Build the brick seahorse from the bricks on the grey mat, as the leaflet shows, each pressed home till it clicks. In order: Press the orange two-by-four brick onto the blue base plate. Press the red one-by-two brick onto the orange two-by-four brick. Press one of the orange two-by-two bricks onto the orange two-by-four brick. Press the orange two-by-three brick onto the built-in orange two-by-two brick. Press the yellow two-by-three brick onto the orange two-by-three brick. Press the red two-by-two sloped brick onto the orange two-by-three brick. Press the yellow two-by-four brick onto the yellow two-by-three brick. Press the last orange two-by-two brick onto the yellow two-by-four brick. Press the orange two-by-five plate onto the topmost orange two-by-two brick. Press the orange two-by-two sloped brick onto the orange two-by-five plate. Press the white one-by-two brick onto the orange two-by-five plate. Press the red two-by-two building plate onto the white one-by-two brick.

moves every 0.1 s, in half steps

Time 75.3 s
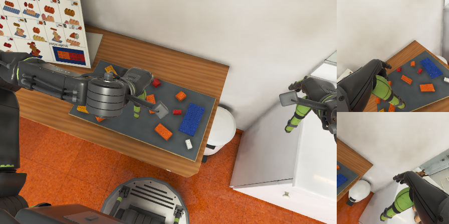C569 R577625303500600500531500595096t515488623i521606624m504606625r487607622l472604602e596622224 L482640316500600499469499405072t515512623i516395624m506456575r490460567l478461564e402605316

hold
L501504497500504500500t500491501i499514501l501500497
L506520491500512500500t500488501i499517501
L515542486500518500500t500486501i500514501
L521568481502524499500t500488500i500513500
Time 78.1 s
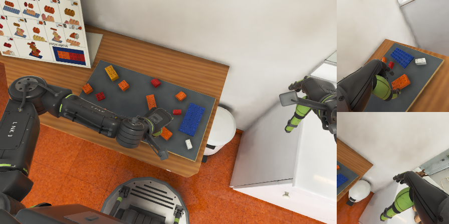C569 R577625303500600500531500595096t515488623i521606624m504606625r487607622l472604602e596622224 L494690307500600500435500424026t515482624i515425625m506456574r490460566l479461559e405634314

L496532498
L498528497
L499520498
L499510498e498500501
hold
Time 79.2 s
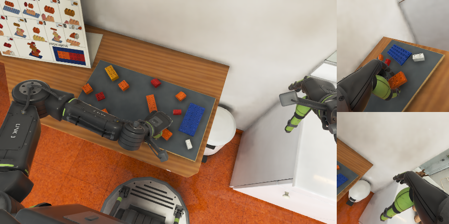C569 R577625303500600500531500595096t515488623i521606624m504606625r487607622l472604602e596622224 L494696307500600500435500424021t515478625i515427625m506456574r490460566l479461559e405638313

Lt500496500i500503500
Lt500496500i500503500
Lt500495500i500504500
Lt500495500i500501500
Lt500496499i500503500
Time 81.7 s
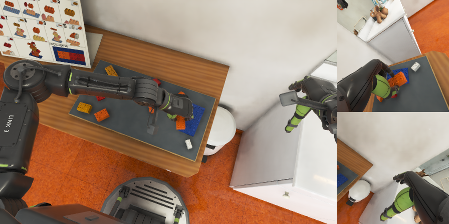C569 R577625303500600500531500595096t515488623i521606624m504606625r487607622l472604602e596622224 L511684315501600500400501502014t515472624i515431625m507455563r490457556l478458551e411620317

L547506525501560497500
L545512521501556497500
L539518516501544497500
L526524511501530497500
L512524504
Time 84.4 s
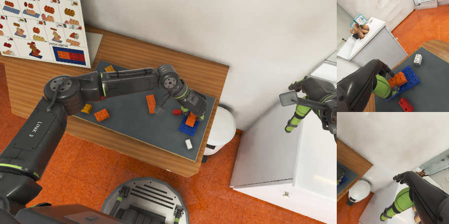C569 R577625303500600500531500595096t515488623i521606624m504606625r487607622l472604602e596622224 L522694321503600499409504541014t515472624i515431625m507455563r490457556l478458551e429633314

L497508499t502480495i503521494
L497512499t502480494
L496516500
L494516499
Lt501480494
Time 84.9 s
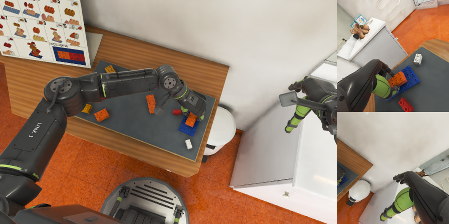C569 R577625303500600500531500595096t515488623i521606624m504606625r487607622l472604602e596622224 L522694321504600499409504541014t516472624i516432625m507455563r490457556l478458551e429634314

hold
hold
L496520500t502476492i503524492
L496526500t502470489i504529489
L494530499i504530488
L493532500t503469488
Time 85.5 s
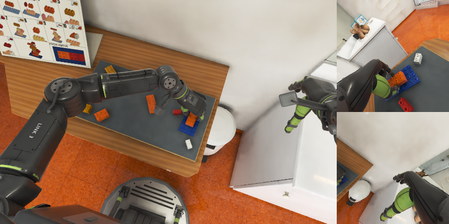C569 R577625303500600500531500595096t515488623i521606624m504606625r487607622l472604602e596622224 L522695321504600499409504541013t517472624i519432625m507455563r490457556l478458551e429635313

hold
hold
R497498499
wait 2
L492518495t500484495i495517495
L495510496t500501500i500501500e502496499
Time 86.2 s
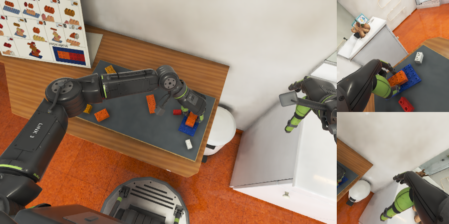C569 R577625303500600500531500595096t515488623i521606624m504606625r487607622l472604602e596622224 L523696322504600499408505540013t519472624i524432625m507455563r490457556l478458551e430635313

L496502498501502502500t500502500i502498500
L498498501t500504500i503497500
L497494499t500503500i501497500
L497488499t500504500m500500501r500500501
L496472498t499506500i496497500m500501504r500500503l500501501
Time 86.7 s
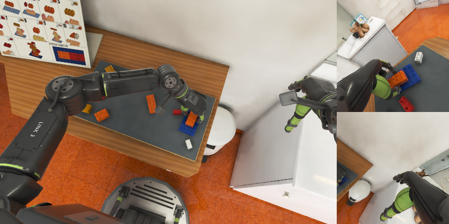C569 R577625303500600500531500595096t515488623i521606624m504606625r487607622l472604602e596622224 L523695322503600499409504540020t519476624i526427626m507455563r490457556l478458551e430633314

L493456500500494500500t498505500i495499500m500501506r500501504l501502505
L466452510499472503500t497503500i493499500m500500506r500502507l500501504
L440458517500450504500i494499500m500500506
L431474518500446504500i495499500m500500505r500501505l500500502e422446512
L438490514499456503500r500500502
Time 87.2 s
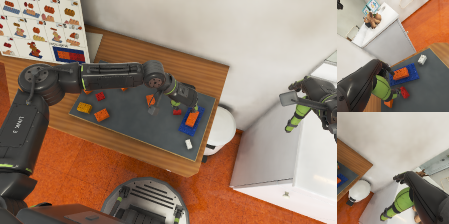C569 R577625303500600500531500595096t515488623i521606624m504606625r487607622l472604602e596622224 L512685326501600500401501512025t516481624i517425626m507456572r490460564l478460556e416623317

L459504510498472504500r500500502
L477510505499486503500i499500500l500500502
L489508502m500500501
L496502500500498500500
Ll501501501
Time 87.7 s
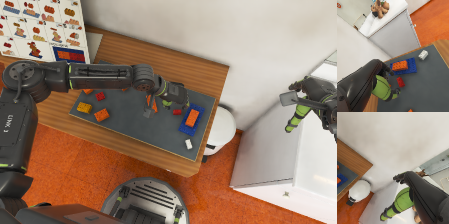C569 R578625303500600500531500595096t515488623i521606624m504606625r487607622l472604602e596622224 L507687327499600500400499498026t516481624i515425626m507456574r490460566l478460558e410621317

hold
hold
L499510498
L499522498499498498500
L499530498
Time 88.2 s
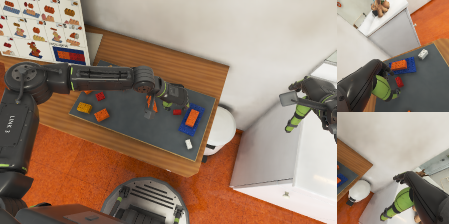C569 R577625303500600500531500595096t515488623i521606624m504606625r487607622l472604602e596622224 L507690327500600499400500497026t516481624i515425626m507456574r490460566l479461559e411622317

L500530500
L499528498502500499500
L499522498
L497516499
L497508499
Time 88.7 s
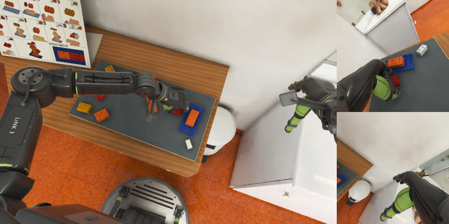C569 R577625303500600500531500595096t515488623i521606624m504606625r487607622l472604602e596622224 L507697327500600500400500497026t516481624i515425626m507456574r490460566l479461559e411626316

hold
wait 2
L499500498t499496501i500506500
L499502498
Lt500496500i500506500
Lt500495500i500506500
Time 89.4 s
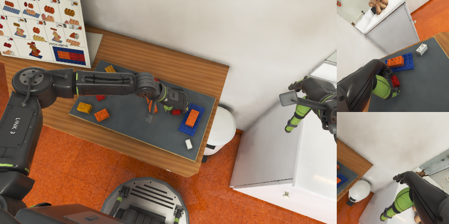C569 R577625303500600500531500595096t515488623i521606624m504606625r487607622l472604602e596622224 L507697327500600500400500497019t515478625i515430626m507456574r490460566l479461559e412627316

Lt500495500i500506500
Lt500500499i500502500
Lt501494499i501508498m500500499r500500499
Lt501487497i502514496m500500497r500500497l500500498
L497492499t502482495i503517494l501500497e501490502
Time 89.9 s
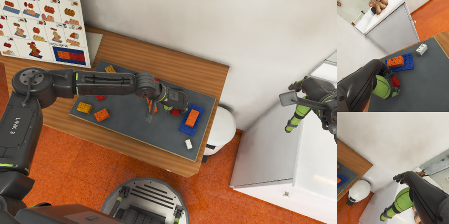C569 R577625303500600500531500595096t515488623i521606624m504606625r487607622l472604602e596622224 L507697327500600500400500497016t515476624i515434626m507456573r490460565l479461559e412627316

L497482499m500500497r500500497
L497470499t501481495i502517495m500500497r500500497l501499497
L496464498m500500497r500500497
L499464498t501482496m500500497r500500497l500500498
L499470498i503518495m500500497r500500497l500500498
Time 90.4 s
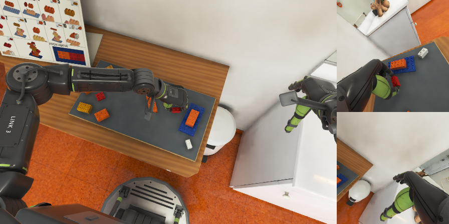C569 R577625303500600500531500595096t515488623i521606624m504606625r487607622l472604602e596622224 L507690327500600500400500497015t515475624i515434625m507456568r491460560l479460554e411623317

L497482499
Lm500500497r499499498l500499498
hold
L499498498
L501496497500502500500t502482495m500499498r500499499l500499499
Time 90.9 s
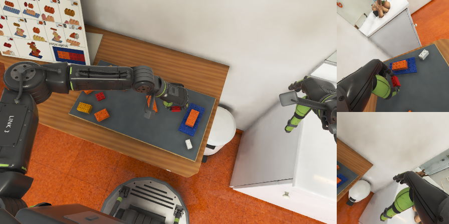C569 R577625303500600500531500595096t515488623i521606624m504606625r487607622l472604602e596622224 L507688327500600500400500497015t515475624i515434626m507456564r490459558l479460552e410622317

L512486497500512500500
L528476499500526500500
L553476497500542500500r500499499
L572484494500552500500
L570498490499546498500
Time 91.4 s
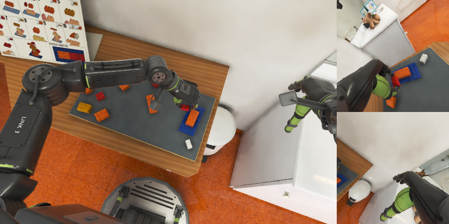C569 R577625303500600500531500595096t515488623i521606624m504606625r487607622l472604602e596622224 L518684327500600499403500525015t515475624i515434626m507455563r490458556l478459551e424625316

L552510492499534498500
L526518495502518499500
L506518498502506499500
L496512500
L497508499
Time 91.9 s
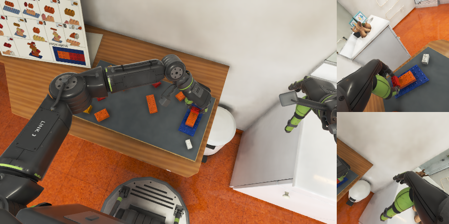C569 R577625303500600500531500595096t515488623i521606624m504606625r487607622l472604602e596622224 L525688326500600499409501540015t515475624i515434626m507455563r490458556l478459551e434630314

hold
hold
hold
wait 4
L497498499
L497500499
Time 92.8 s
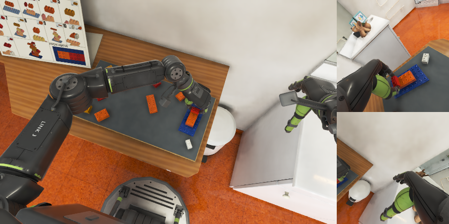C569 R577625303500600500531500595096t515488623i521606624m504606625r487607622l472604602e596622224 L525689326500600499409501540015t515475624i515434626m507455563r490458556l478459551e435630313

L497504499
L497504499
Le506494501
L499500498
hold
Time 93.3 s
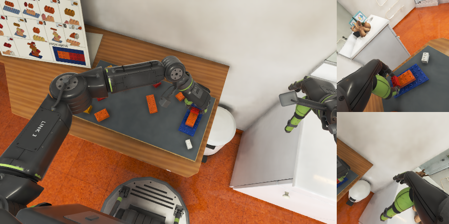C569 R577625303500600500531500595096t515488623i521606624m504606625r487607622l472604602e596622224 L525690326500600499409501540015t515475624i515434626m507455563r490458556l478459551e435629314

hold
hold
L496498498
hold
hold
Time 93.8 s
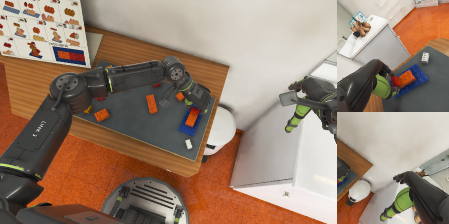C569 R577625303500600500531500595096t515488623i521606624m504606625r487607622l472604602e596622224 L525690326500600499409501540015t515475624i515434626m507455563r490458556l478459551e435629314

L497502499
L497508499
L497510499
L496512500
hold
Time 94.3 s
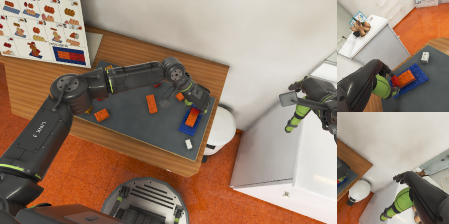C569 R577625303500600500531500595096t515488623i521606624m504606625r487607622l472604602e596622224 L525691326501600499408501540015t515474624i515434626m507455563r490458556l478459551e435630313

L496508500
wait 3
L497506499t501491498i501509498
L497502499t500501500i500501500
L497500499t500502500i500498500
L497498499t500504500i500496500
L497494499t500507500i500491500m500501503r500501502l500501501
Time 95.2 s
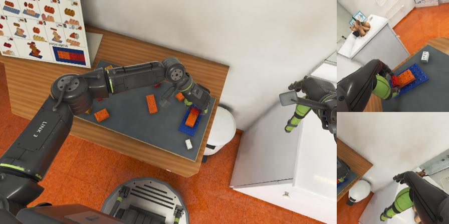C569 R578625303500600500531500595096t515488623i521606624m504606625r487607622l472604602e596622224 L525691326500600499408501540021t515478624i515430626m507455563r490458556l478459551e435630313

L496488498t500505500m500501507r500503503l501503503
L496470498i500496499m500502507r500501506l500502505
L491454501500502500500m499500506r500500504
L458454515500510500500i500501500m499500505r500501503l500500502
L420466530500518500500r500500502l501500502
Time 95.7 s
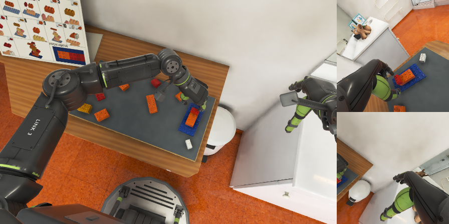C569 R578625303500600500531500595096t515488623i521606624m504606625r487607622l472604602e596622224 L519683329500600499411500545027t515482624i515424625m506457573r490460563l478461556e432627315

L399480539500520500500m500500502r500500502e438494511
L396490541500520500500r500500502l500500502e438492507
L396494541500518500500t500499500r500500502l500500502e444496505
L397496540501518502500e449498502
L397498540499518503500e453502497
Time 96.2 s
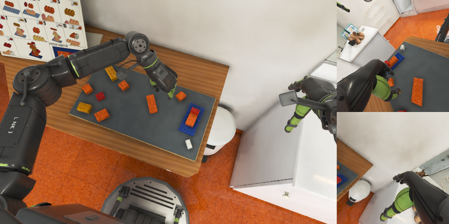C569 R577625303500600500531500595096t515488623i521606624m504606625r487607622l472604602e596622224 L492681340500600500420500560026t515482624i515425626m506457574r490460566l479461559e414626317

L397500540498516501500e457502497
L397504540498516501500e461500494
L396506541501516502500e466498496
L399506539501516502500e475498497
L403508539500514500500e482500498
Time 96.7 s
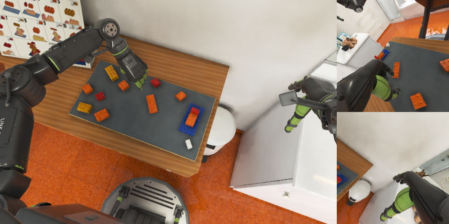C569 R577625303500600500531500595096t515488623i521606624m504606625r487607622l472604602e596622224 L465683351500600500430500571026t515482624i515425626m506457574r490460566l479461559e403625316

L416512533498512501500
L433512525499510503500
L456514517
L475512509
L488508503
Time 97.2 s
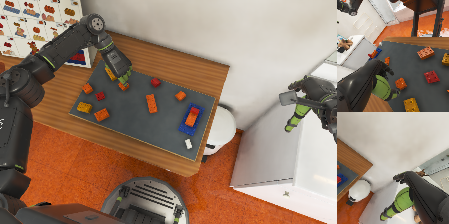C569 R577625303500600500531500595096t515488623i521606624m504606625r487607622l472604602e596622224 L452686357500600500434500575026t515482624i515425626m506457574r490460566l479461559e401627315

hold
hold
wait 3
L501498497
hold
hold
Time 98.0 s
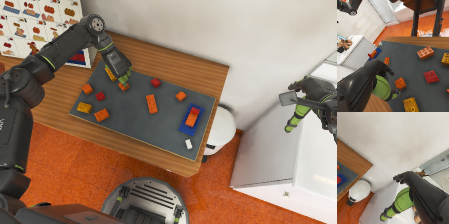C569 R577625303500600500531500595096t515488623i521606624m504606625r487607622l472604602e596622224 L452687357499600500434500575026t515482624i515425626m506457574r490460566l479461559e402627315

hold
L502502499
L503508498502498499500
L502512499
L500516500
L503520501
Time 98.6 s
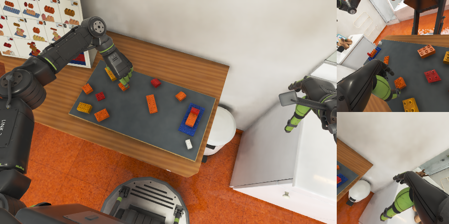C569 R577625303500600500531500595096t515488623i521606624m504606625r487607622l472604602e596622224 L453689357500600500433500574026t515482624i515425626m506457574r490460566l479461559e402628315

L502524499
L499524498
L499522498
L499516498
L499510498
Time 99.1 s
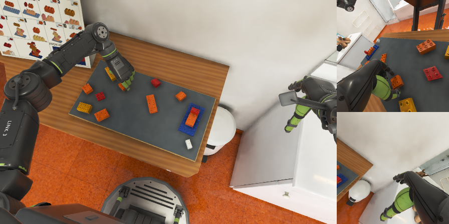C569 R577625303500600500531500595096t515488623i521606624m504606625r487607622l472604602e596622224 L453696357500600500433500574026t515482624i515425626m506457574r490460566l479461559e405632315

hold
hold
hold
L499500498t500495500i500506500
L499502498
L498502497499500498500i500506500
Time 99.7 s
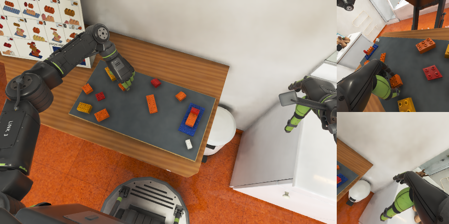C569 R577625303500600500531500595096t515488623i521606624m504606625r487607622l472604602e596622224 L453697357500600500433500574019t515478624i515430626m506457574r490460566l479461559e405632315

Lt500496500i500506500
Li500506500
Lt500499500i500501499
L499498498t500495499i500507498m500500499
L499496498t501488497i502513496m500500497r500500497l500499498
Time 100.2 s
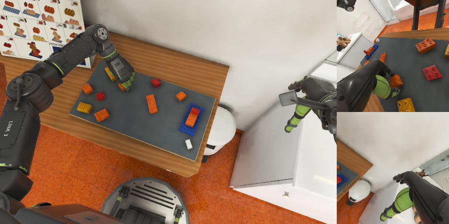C569 R577625303500600500531500595096t515488623i521606624m504606625r487607622l472604602e596622224 L453697357500600500433500574016t515476624i515433625m506457573r490460565l479461559e405632314

L499490498t501483495i502518495l501500497
L499482498m500500497r500500497l501499497
L499472498t501483496m500500497r500500497l501499498
L499464498m500500497r500500497l500500498e491478501
L496464498m500500497r500500497l500500498
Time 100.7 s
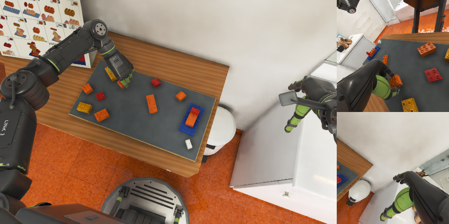C569 R577625303500600500531500595096t515488623i521606624m504606625r487607622l472604602e596622224 L453691357500600500433500574015t515475624i515434625m506456568r490460560l479460555e404630315

L496470498
L499482498m500500497r500499497l500499498
hold
Lm500500497l500499498
Lm500499498r499499499
L502496496
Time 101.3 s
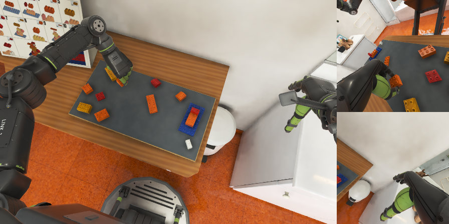C569 R577625303500600500531500595096t515488623i521606624m504606625r487607622l472604602e596622224 L453688357500600500433500574015t515475624i515434625m506456564r490459557l478459552e403628315

L516488487500496500500
L533480477500490500500i503517495m500499499r500498499l500499499
L557478463502486499500
L578480452502484499500e496494500
L587484446500484500500e506492501
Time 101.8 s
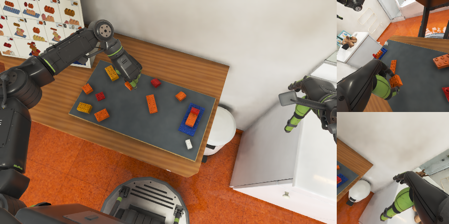C569 R577625303500600500531500595096t515488623i521606624m504606625r487607622l472604602e596622224 L465684350500600501426500568016t515475624i515434625m506455563r490457556l478458551e400627315

L588488445500484500500
L590492444500484500500
L590492444500484500500
L590494444500484500500e537496505
L590496444501484497500e542494506
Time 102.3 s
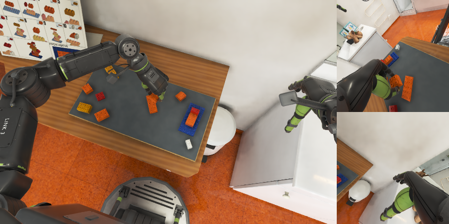C569 R577625303500600500531500595096t515488623i521606624m504606625r487607622l472604602e596622224 L489683335499600500417499556016t515475624i515434625m506455562r490457556l478458551e407626316

L588498445501486497500
L587500446500486500500
L585502447500486500500
L583504449502486499500e561496499
L567510457502490499500e553496497
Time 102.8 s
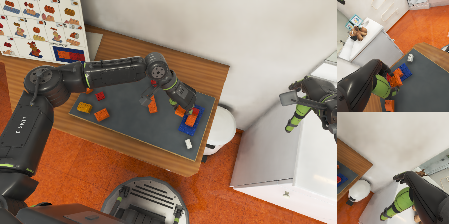C569 R578625303500600500531500595096t515488623i521606624m504606625r487607622l472604602e596622224 L513683321498600500410498544016t515475624i515434625m506455562r490457556l478458551e422625316

L552514466499494498500
L529518482
L509520492
L499514498502500499500
L497508499
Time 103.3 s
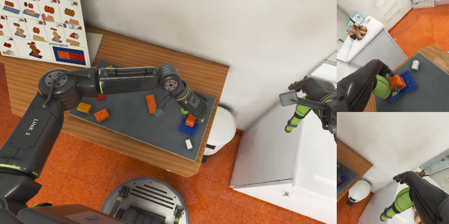C569 R577625303500600500531500595096t515488623i521606624m504606625r487607622l472604602e596622224 L521688317499600500409499542016t515475624i515434625m506455562r490457556l478458551e428628315

hold
hold
hold
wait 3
L496498498
hold
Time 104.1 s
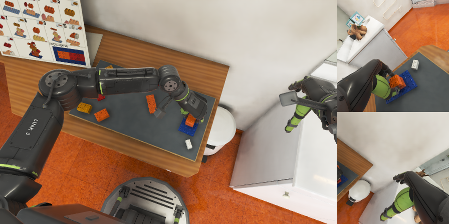C569 R577625303500600500531500595096t515488623i521606624m504606625r487607622l472604602e596622224 L521689317499600500409499542016t515475624i515434625m506455562r490457556l478458551e428628315

hold
L497498499
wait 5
L497498499501498497500
L497500499501496497500
L497502499
L499502498
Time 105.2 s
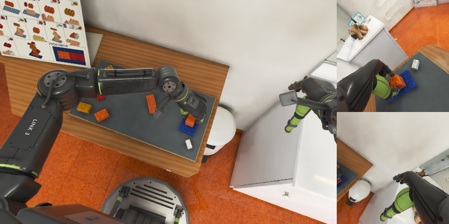C569 R577625303500600500531500595096t515488623i521606624m504606625r487607622l472604602e596622224 L521689317500600500408500540016t515475624i515434625m506455562r490457556l478458551e427628315

L499502498
L499504498
L497502499
hold
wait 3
L497506499t502480494i503519494
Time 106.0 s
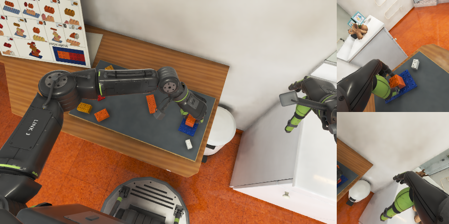C569 R577625303500600500531500595096t515488623i521606624m504606625r487607622l472604602e596622224 L521690317500600500408500540016t515475624i515434625m506455562r490457556l478458551e428629315

L496512500t502479494i503520494
L496516500i503520493
L496520500
L496518500
hold
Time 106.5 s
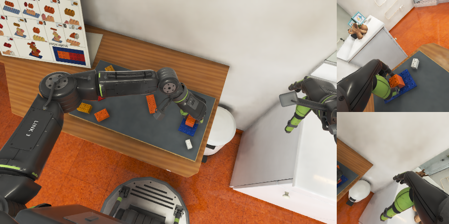C569 R577625303500600500531500595096t515488623i521606624m504606625r487607622l472604602e596622224 L521691317501600500408500540015t515475624i516434625m506455562r490457556l478458551e428630315

hold
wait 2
L496510500t501489498i501510498
L497506499t499500500i500501500
L497502499t500502500i500498500
L497498499t500504500i500496500
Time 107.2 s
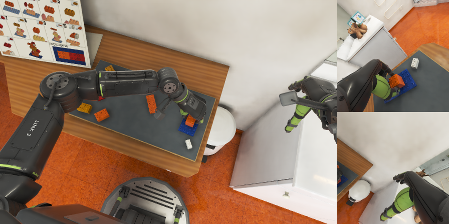C569 R578625303500600500531500595096t515488623i521606624m504606625r487607622l472604602e596622224 L521692317500600500408500540019t515477624i516432625m506455562r490457556l478458551e428630315

L497494499t500506500i500493500m500501503r500501502l500501501
L498488497i500493500m500501506r500503504l501503503
L498472497t500503500i500496500r500501505l500502504
L492454498i499499500m500500506r500501503l500500505e492474505
L457454504500512500500m500500505r500500502l501501505e465472508
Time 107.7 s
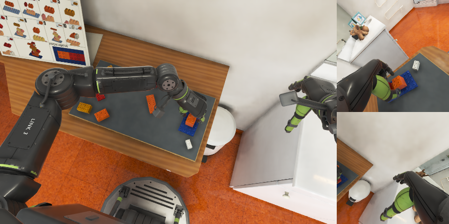C569 R578625303500600500531500595096t515488623i521606624m504606625r487607622l472604602e596622224 L520685317500600501409500541027t515482624i515425625m506456570r490459561l478460556e427627316

L421468506500524500500m500501505r500500502l501501504
L398480508500528500500r500500502
L393488507498526501500r500500502
L391492508498524501500r500500502l500500501e423498495
L393496507498524501500r500500502e425498491
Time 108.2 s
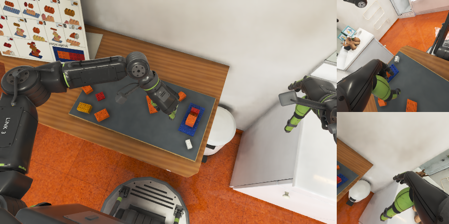C569 R577625303500600500531500595096t515488623i521606624m504606625r487607622l472604602e596622224 L493681320500600501421500561026t515482624i515425625m506457574r490459564l479461559e407625316

L391498508498524501500r500500502e428500487
L391500508498524501500e430500483
L391500508500522500500e433498481
L391502508498522501500e433498477
L391506508499522503500e443498478
